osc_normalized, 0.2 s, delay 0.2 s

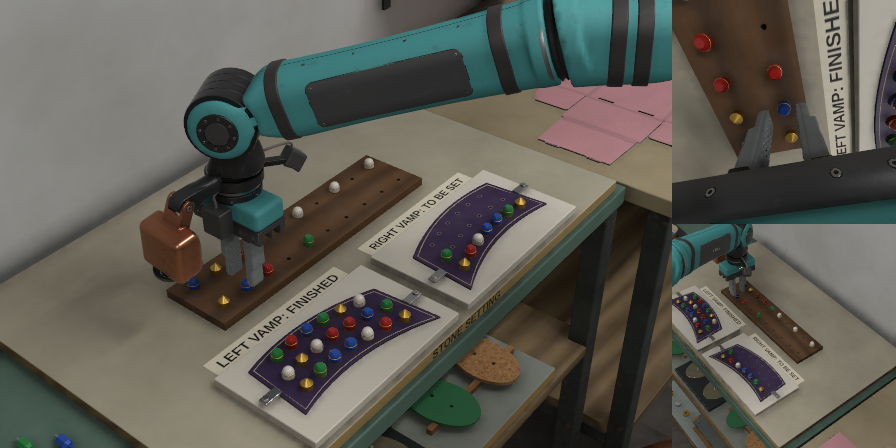R 517 513 863, 0 0 -100, -94 -33 0, 26. Camera -405 901 1648, 70 -40 -59, -51 -86 -3

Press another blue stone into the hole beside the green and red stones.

[0.001, 0.000, -0.056, 0.000, 0.000, 0.000, 0.53]
